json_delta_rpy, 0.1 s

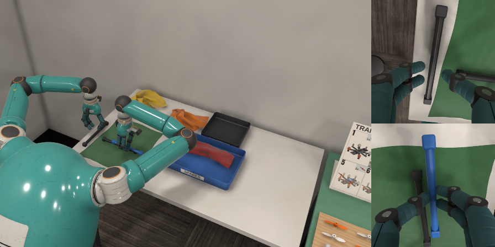R 430 -64 54, 0 0 -100, -100 5 0, 6, tips 0 -12 145, 12 11 147, -12 11 146. L 474 141 54, 1 0 -100, 8 -100 0, 24, tips 0 21 145, 12 -20 147, -12 -20 147. Base. Camera -546 -745 1163, 71 29 -64, 42 -91 5

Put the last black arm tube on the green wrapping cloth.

{"right": {"position": {"x": 1.6, "y": 2.1, "z": -0.1}, "grip": 0.00}, "left": {"position": {"x": -0.3, "y": 2.3, "z": -1.8}, "rotation": {"roll": 0.0, "pitch": -0.1, "yaw": -1.8}}}
